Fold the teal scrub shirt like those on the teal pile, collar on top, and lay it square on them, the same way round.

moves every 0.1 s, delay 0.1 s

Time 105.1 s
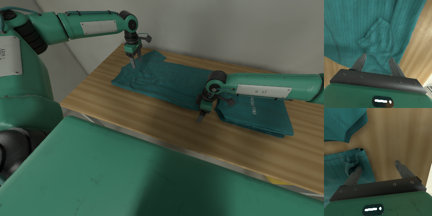C557 R552632328497600493467492406102e632550288 L462607404500600500466501406070e392540343 E518557

R503487503502500499500
R503491505503500499471
R505494508505500498500
R507496510506500498466
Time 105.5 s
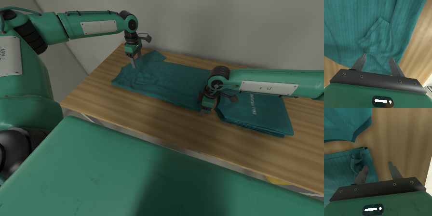C557 R553627330499600496466496406053e633547288 L462607404500600500466501406070e392540343 E518557

R509497510506500498500
R509498510506500498482
R508500509506500498500
R507503508506500498493
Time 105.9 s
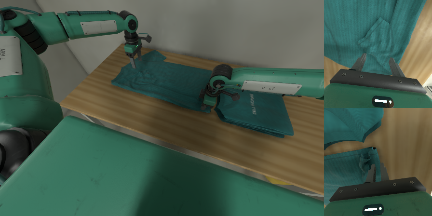C557 R557626335502600505467505406014e634546287 L462607404500600500466501406070e392540343 E518557

R506504507505500498500
R505504506505500498500
R503502503
hold
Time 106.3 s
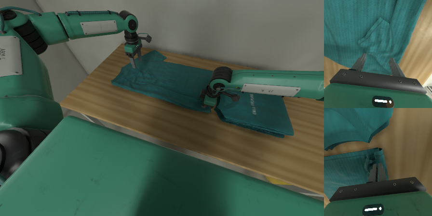C557 R559628338505599512467513407004e634546286 L462607404500600500466501406070e392540343 E518557

hold
R502502499
R504505499
R506508498
R506508498
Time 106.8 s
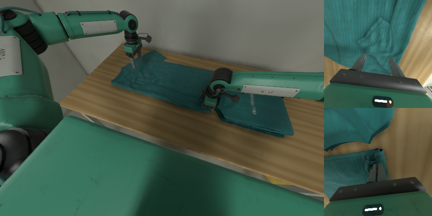C557 R560629338505599512467513407004e635547286 L462607404500600500466501406070e392540343 E518557

R506509498499500501500e501503499
R506509498
R506507498
R505506498
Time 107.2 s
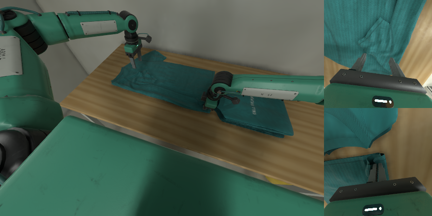C557 R562633338504599511467512406004e636548285 L462607404500600501466501406070e392540343 E518557

hold
hold
R500500499
hold
hold
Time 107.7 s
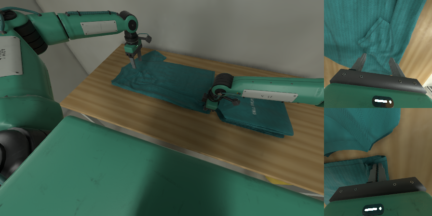C557 R563635337504599511467512406005e636549284 L462607404500600500466501406070e392540343 E518557

hold
hold
R500501499
hold
R501501499
R501501499
hold
hold
R501502499
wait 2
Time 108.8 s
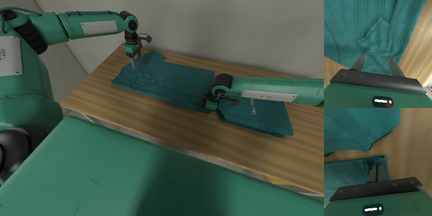C557 R563635338504599512467512406005e636550284 L462607404500600501466501406070e392540343 E518557

R501501500500501500507
R501501501
R502501503500500500510
R502501503
R502501503500500500507
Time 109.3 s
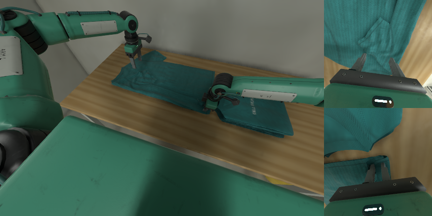C557 R564635338504599511466512407020e636550284 L462607404500600500466501406070e392540343 E518557

R503501504
R503501504501500500508
R502500504
R502501503500500500508
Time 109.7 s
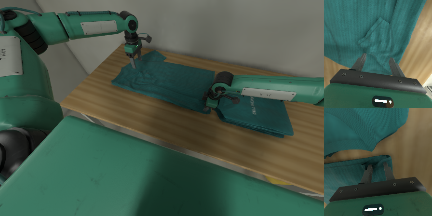C557 R564635340504599511466512407035e636550284 L462607404500600500466501406070e392540343 E518557

R502501504
R502501504501500499507
R502500504
R502500504501500500508
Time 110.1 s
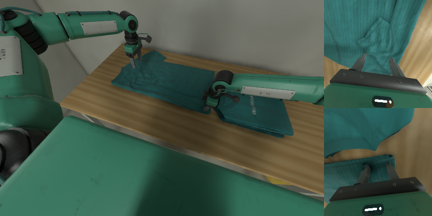C557 R565635342504599511466512407050e636550285 L462607404500600501466501406070e392540343 E518557

R502501504
R502501503500500500507
R503500504
R502500504501500500508
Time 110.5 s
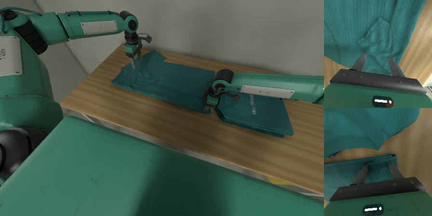C557 R565635343504599511466511407065e636550285 L462607404500600501466501406070e392540343 E518557

R502500504
R502500504501500499507
R502500504
R502501503
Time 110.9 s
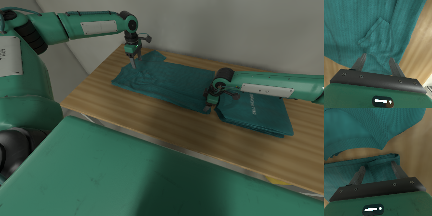C557 R566634345503599511466512407080e635550286 L462607404500600501466501406070e392540343 E518557

hold
hold
hold
R501493500500499500497 L492501501499500500497
